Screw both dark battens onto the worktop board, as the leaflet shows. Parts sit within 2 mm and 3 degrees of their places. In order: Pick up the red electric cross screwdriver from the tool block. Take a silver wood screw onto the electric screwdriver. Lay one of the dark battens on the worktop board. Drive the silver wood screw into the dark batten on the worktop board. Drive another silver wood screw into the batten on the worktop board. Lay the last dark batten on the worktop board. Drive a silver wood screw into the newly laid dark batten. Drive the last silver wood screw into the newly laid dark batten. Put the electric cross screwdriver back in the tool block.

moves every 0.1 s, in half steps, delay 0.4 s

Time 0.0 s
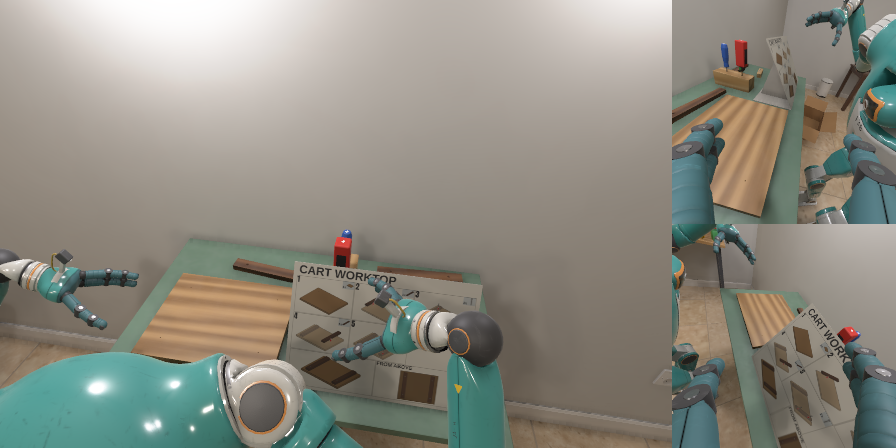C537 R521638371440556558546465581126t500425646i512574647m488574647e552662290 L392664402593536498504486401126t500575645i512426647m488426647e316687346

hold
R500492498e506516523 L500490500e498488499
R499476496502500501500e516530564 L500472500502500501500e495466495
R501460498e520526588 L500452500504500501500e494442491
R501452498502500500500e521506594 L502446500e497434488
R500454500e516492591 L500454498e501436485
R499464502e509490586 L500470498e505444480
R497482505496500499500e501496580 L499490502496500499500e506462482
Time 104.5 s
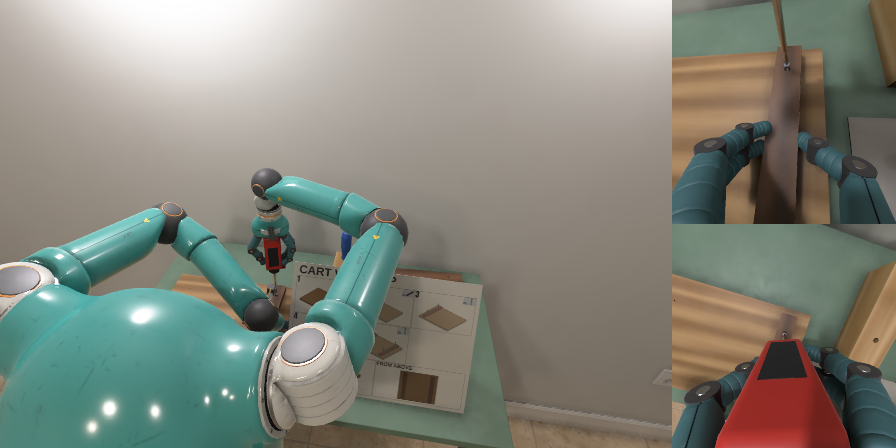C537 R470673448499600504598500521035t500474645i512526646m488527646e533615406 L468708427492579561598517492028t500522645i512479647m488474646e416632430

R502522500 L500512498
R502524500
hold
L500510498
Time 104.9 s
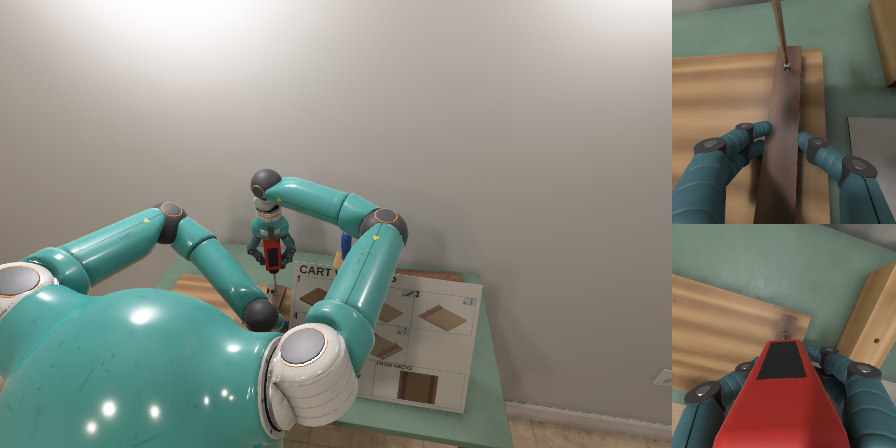C537 R469673448499600504598500521035t500474645i512526646m488527646e533615406 L468708427492579561598517492028t500522645i512479647m488474646e416632430

hold
R502522500
R502522500
R502522500
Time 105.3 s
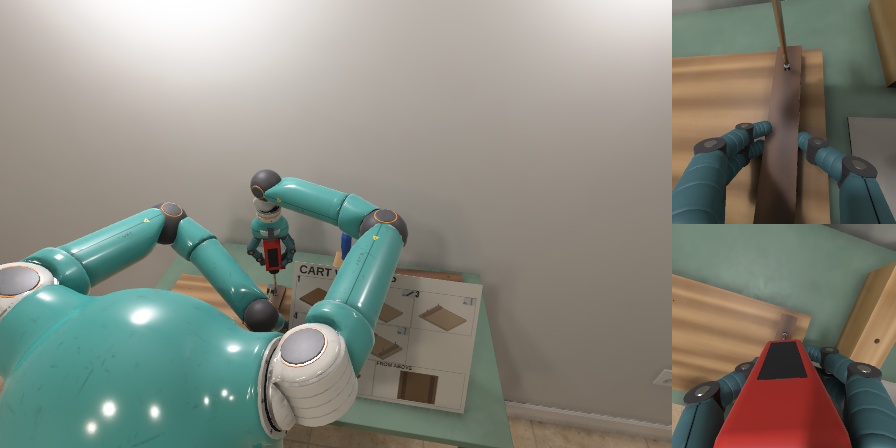C537 R469673448499600504598500521035t500474644i512527646m488527646e533615406 L468708427492579561598517492028t500522645i512479647m488474646e416632430

R502522500
R502522500
R502524500
hold
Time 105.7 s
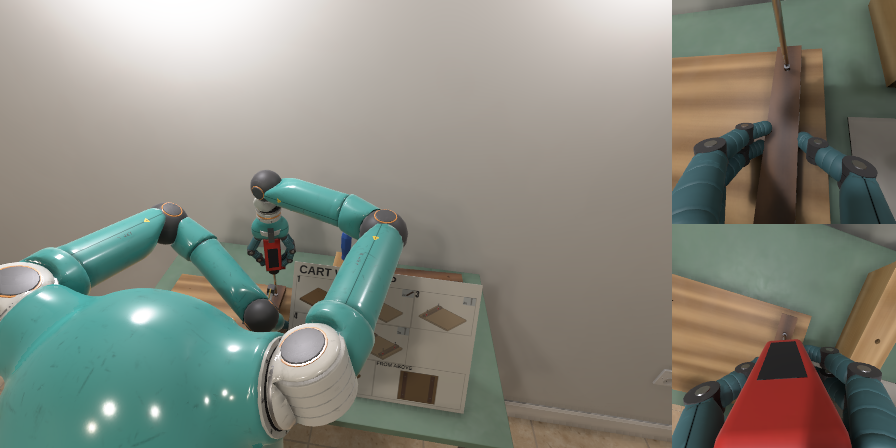C537 R469674448500600504598500521035t500474644i512526646m488527646e533616406 L468708427492579561598517492028t500522645i512479647m488474646e416632430

hold
R502524500
hold
hold
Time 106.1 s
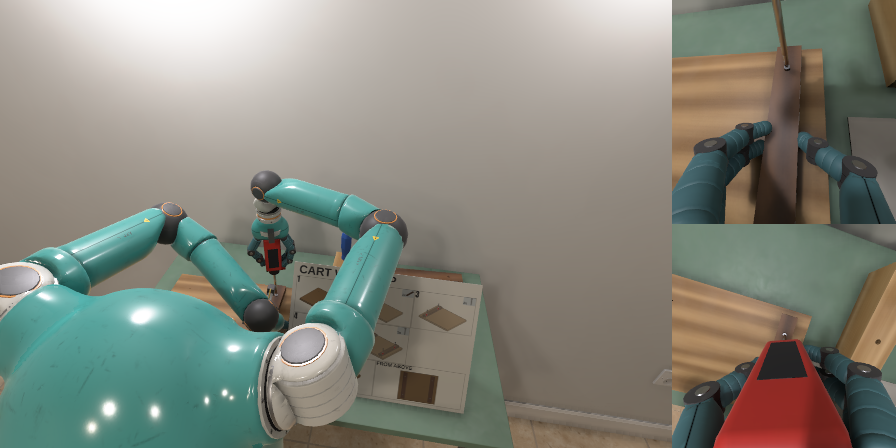C537 R469674448499600504598500521035t500474644i512526646m488527646e533616406 L468708427492579561598517491028t500522645i512479647m488474646e416632430

R502524500
hold
R502524500
hold
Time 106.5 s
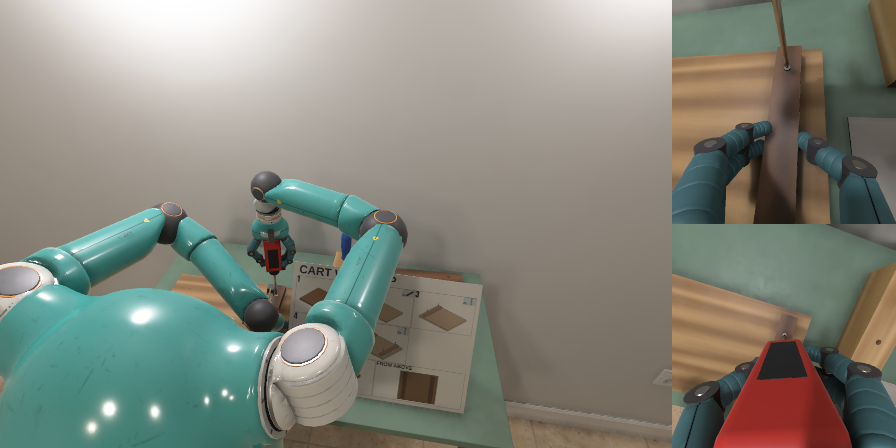C537 R469675448500600504598500522035t500474644i512526646m488527646e533616406 L468708427492579561598517492028t500522645i512479647m488474646e416632430

R502524500
L500512500
R502524500
R502526500
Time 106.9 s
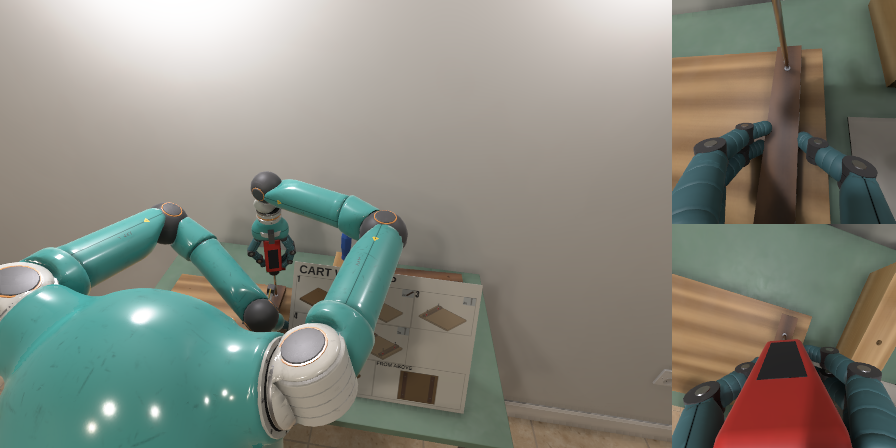C537 R469675449500600504598500522035t500474644i512526646m488527646e533616406 L468708427492579561598517492028t500522645i512479647m488474646e416632430

hold
hold
hold
hold
